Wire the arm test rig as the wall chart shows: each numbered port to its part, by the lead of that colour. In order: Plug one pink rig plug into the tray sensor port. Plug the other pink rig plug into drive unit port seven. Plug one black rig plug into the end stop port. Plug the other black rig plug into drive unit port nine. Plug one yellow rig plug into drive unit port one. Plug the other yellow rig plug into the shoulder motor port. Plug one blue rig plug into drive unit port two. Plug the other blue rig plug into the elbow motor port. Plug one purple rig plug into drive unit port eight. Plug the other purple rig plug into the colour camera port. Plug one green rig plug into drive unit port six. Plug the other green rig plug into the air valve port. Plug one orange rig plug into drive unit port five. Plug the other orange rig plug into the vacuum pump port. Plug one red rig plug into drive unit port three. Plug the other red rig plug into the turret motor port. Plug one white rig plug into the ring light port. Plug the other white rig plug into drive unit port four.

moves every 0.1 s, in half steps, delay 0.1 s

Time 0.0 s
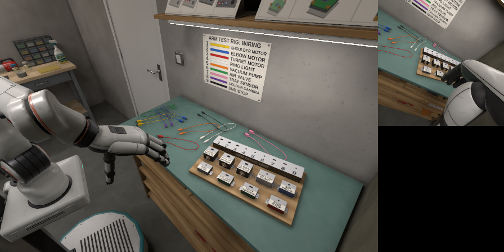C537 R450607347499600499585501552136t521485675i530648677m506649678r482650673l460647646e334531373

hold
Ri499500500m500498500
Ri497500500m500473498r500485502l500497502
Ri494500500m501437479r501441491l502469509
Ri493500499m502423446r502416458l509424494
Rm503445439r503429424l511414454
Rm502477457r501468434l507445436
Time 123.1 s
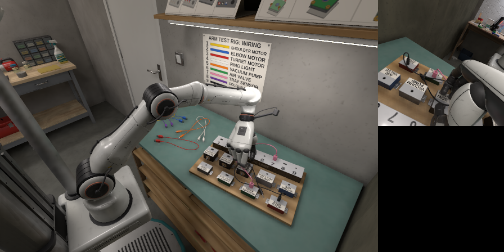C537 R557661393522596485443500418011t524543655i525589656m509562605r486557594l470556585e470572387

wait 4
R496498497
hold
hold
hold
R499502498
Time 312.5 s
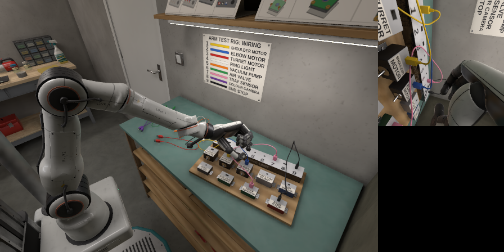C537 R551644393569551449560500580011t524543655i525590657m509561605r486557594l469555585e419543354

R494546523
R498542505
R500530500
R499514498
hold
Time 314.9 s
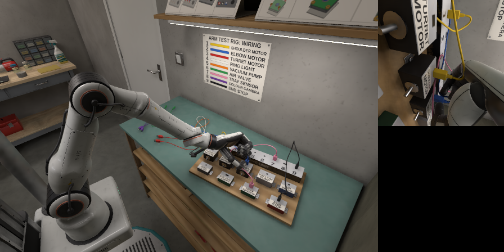C537 R555661395569552449558502581009t524545654i525589657m509562605r486557594l470555585e431550362

hold
Rt500506500i500495500
R498500496
Ri501495500
Ri501495500
Rt500501500i501495500
Rt500502500i500494499
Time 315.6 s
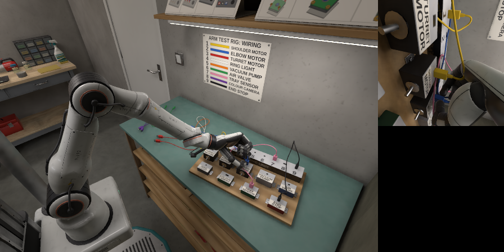C537 R555661395569551449558502581001t524551654i526584657m509562605r486557594l470555585e431550362

Rt500498500i501494499
Rt500503498i501495497l500500499
Rt501511495i502487493m500500496r500501497l501501497
Rt502520491i503480488r500500496l501501496
Rt502521490i504479488m500500495r500500496l501501496
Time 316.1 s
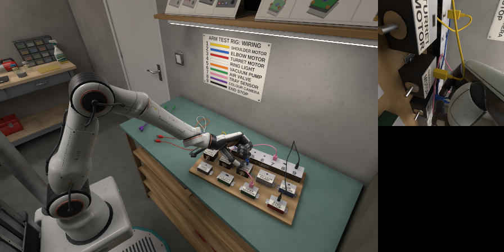C537 R555661395569551449558502581000t525551654i526581657m509562604r486557593l470556584e431550362

Ri502479487m500500495r500500496l501501496
Rt501519490r500500496
R498500496i501478487m500500496r500501496l500501497
Rm500500496r499501496l500501497
Rt503520489m500500496r499501496l500501497
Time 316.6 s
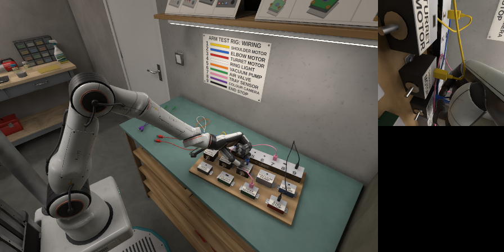C537 R555661395569551450558501581000t524553654i526581657m509562597r486557586l470557578e431550362

Rm500500496r499501496l500501497
Rm500501496r500501497l500501497
Rr500502497
Rm500502498
Rr499502499l500500499
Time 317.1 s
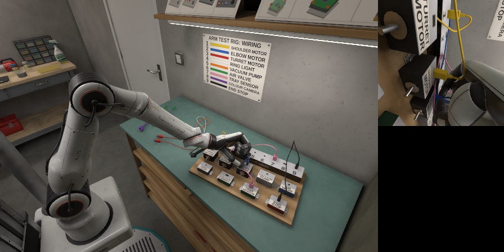C537 R555661395569551450558501581000t524553654i527581657m509563590r486559581l469559573e431550362

Rm500501499r499502499
hold
hold
hold
hold
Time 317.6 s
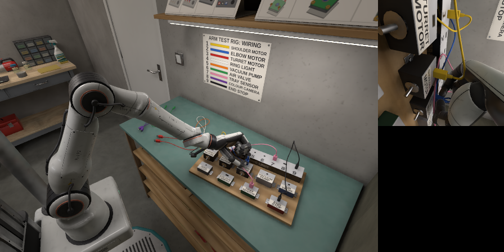C537 R555661395569551450558501581000t524553654i527581657m509564589r485561579l468559572e431550362

hold
hold
hold
hold
hold
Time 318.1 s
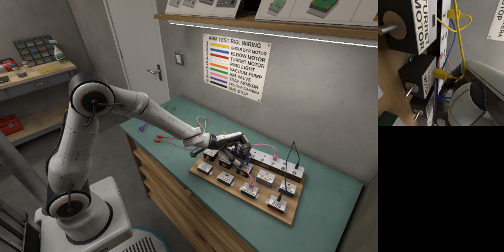C537 R555661395569551450558501581000t524553654i527581657m509564589r485561579l468559572e431550362

R498498496
R498494496
R498490496
R498488496
R498484496
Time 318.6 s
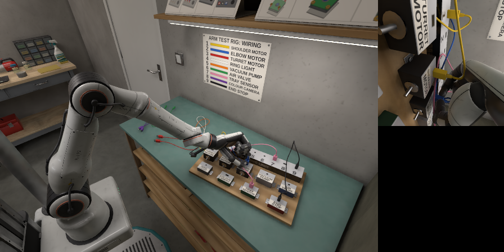C537 R555661395569552449558502581000t525553654i527581657m509564589r485561579l468559572e430550361

R499482498i504478487
R500480500
R500480500
R499478498
R499484498
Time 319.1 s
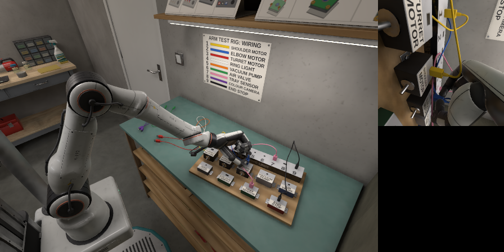C537 R555658395569551449558502581000t525553654i526581657m509564589r485561579l468559572e429549361

R499490498
R500490500t504520489
R500488500
R499488498
R497490499
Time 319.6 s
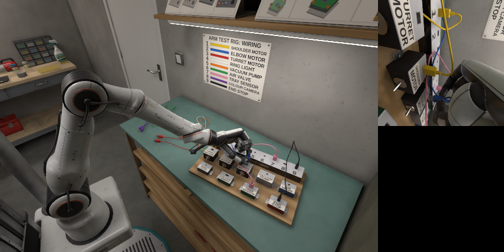C537 R555655395569551449558502581000t524553654i526581657m509564589r485561579l468559572e428548360

hold
R499498498
hold
hold
hold
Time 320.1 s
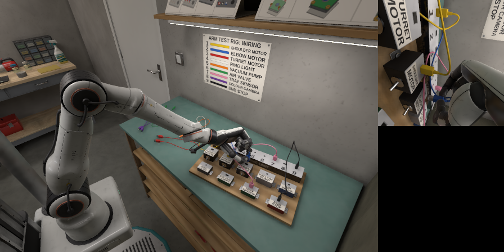C537 R555654395569551449558502581000t524553654i526581657m509564589r485561579l468559572e427548359

hold
hold
hold
Ri505478487
hold
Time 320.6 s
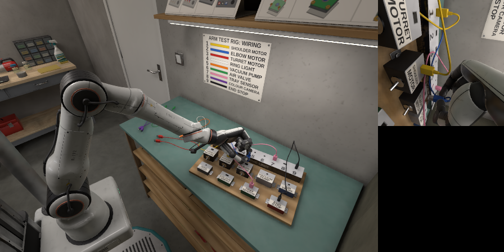C537 R555654395569551449558502581000t524553654i526581657m509564589r485561579l468559572e427548359

R497492499
R499476503
R502458508
R505442513502500499500
R509436527
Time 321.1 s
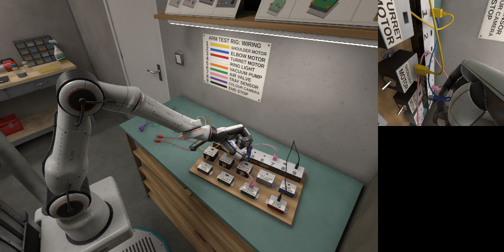C537 R555650396569551449558502581000t524553654i526581657m509564589r485561579l468559572e425546358

R517440554501500497500
R523452583
R528468602
R527480612501498497500
R515492612502498495500
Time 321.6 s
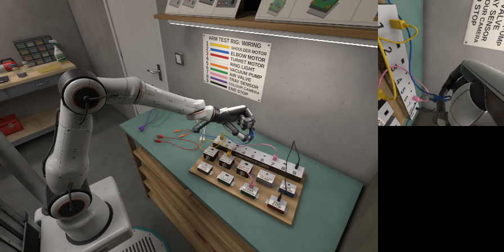C537 R561636414570551449558500581000t524553654i526581658m509564589r485561579l468559572e426549364

R491506599
R450530569502498495500
R422548532
R424556506500496496500
R443556494
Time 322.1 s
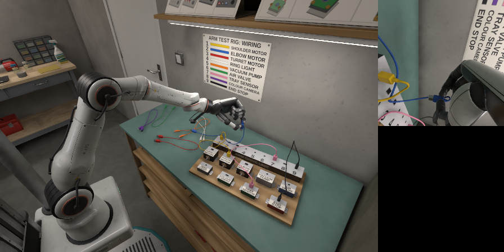C537 R554641436572549450558498581000t524553654i526581657m509564589r485561579l468559572e428554375

R458554488501500497500
R468544487
R476532488
R484518490
R493508495
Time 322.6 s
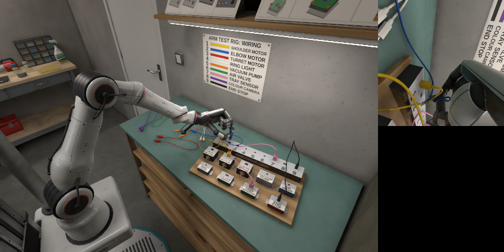C537 R543654435573547451557496582000t524553654i526581657m509564589r485561579l468559572e426554377

R498502496
hold
hold
hold
R501502497
R502506499
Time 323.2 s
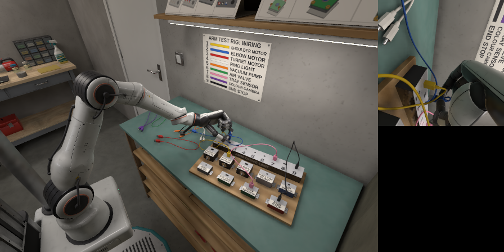C537 R542656434573548451557497582000t524553654i526581657m509564589r485561579l468559572e426554377

R502506499
R502504499498498501500
R502504499
R502506499
R502504499
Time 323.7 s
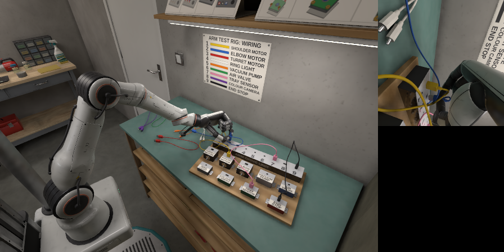C537 R542657435573547451557498582000t524553654i526581657m509564589r485561579l468559572e427555378

R500502500
R499502498
R499504498
R498504496
hold
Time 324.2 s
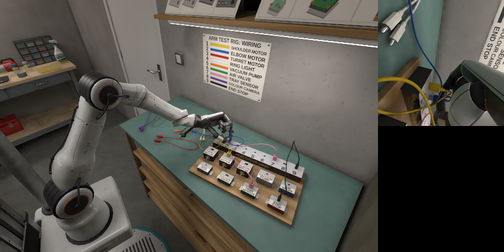C537 R543659435573547451556498583000t524553654i526581657m509564589r485561579l468559572e428556379

R497502495
R496504493
R496504493
R496502493
hold
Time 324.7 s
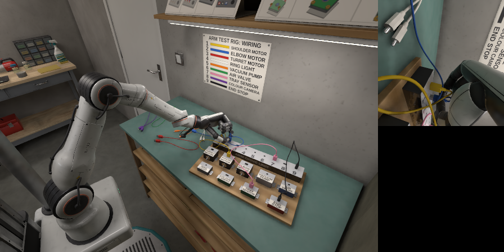C537 R542659435573548451556497583000t524553654i526581657m509564589r485561579l468559572e428556379

hold
hold
hold
R499502494
hold
R498504492
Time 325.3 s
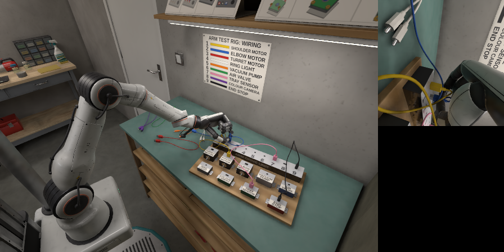C537 R542659434573548451556497583000t524553654i526581657m509564589r485561579l468559572e428556379

hold
R496506493
R496508493
R497510495
R500510496
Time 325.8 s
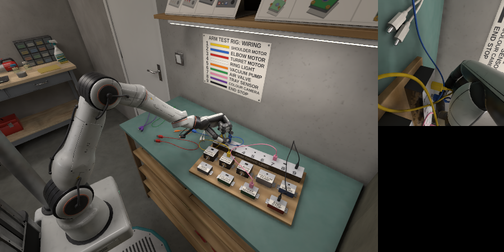C537 R542660434573548452556497583000t525553654i526581657m509564589r485561579l468559572e428556379

R500510496
R498512492
R497512490
R499512489
R500514491
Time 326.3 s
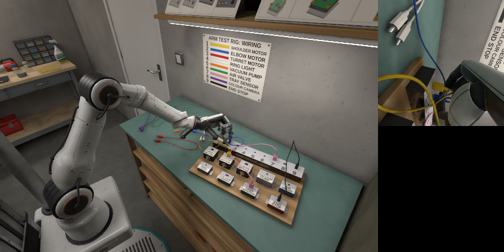C537 R542661434573548452556497583000t525553654i526581657m509564589r485561579l468559572e428556379

R501516493
hold
R499516494
R498518492
R494518489
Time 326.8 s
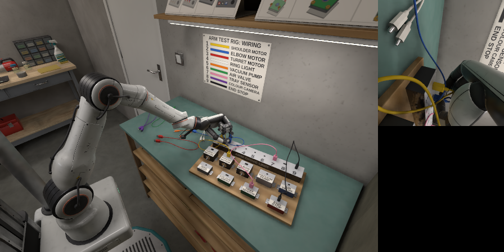C537 R542661434573548452556496583000t524553654i526581657m509564589r485561579l468559572e428556379

hold
R496512493
hold
hold
R498506496t503519490
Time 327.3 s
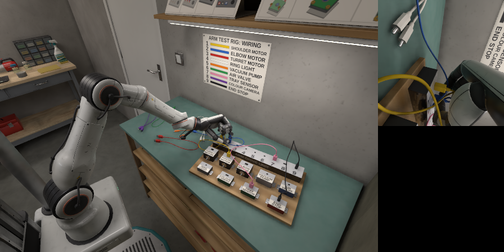C537 R542662434573548452556497582000t524553654i526581657m509564589r485561579l468559572e429557380

R497500499t502512494i503487492m500499505r500498503l501498503
R496498497t501499498i501500497m500497511r500498505l501498504
R498498496t500492501i499507499m500498509r500497512l501498508
Rt500491501i499508500m500500507r500498510l501499506
R496496500t499492501i498507500m500500505
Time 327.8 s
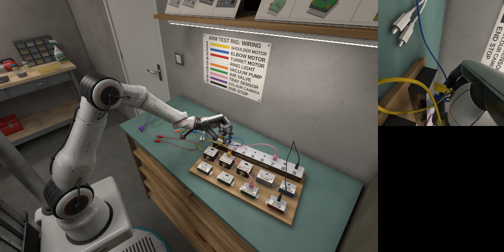C537 R542662434573548451557498582000t525551653i526583656m509561598r485559585l469557577e428557380

R488486506t500497500i500502500m500500507r500500503l500500502
R477474512m500501507r500500502l500500502
R473452514t500501500m499501507l500500502
R478436514501502502500i500499500m499501505l501500502
R488428506511506512500m500500499
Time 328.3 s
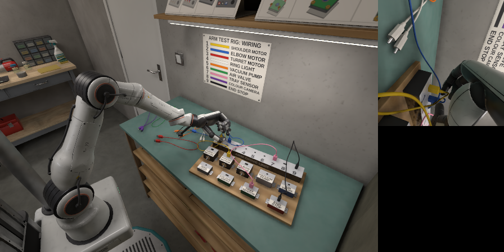C537 R538656437574547452556497583010t524544654i525589656m509562608r486557593l469556582e425554378

R496432502523510522500l501499501
R503446496531512529500l501499501
R504466495535512533500m500500498
R506478495535512533500
R506478495534512532500
